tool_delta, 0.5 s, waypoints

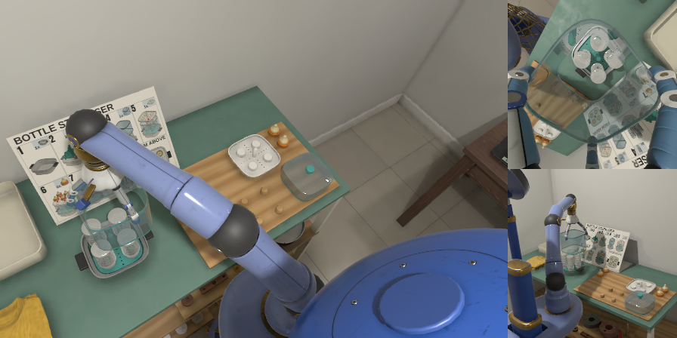R -228 819 443, 0 100 0, -73 0 68, 142, tips 0 -90 141, 78 45 141, -78 45 140. Base. Camera 1111, 12 82 55, 99 -14 0

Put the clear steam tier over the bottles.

R531502516500501500500t500530508i459476509m541475510 B500500500
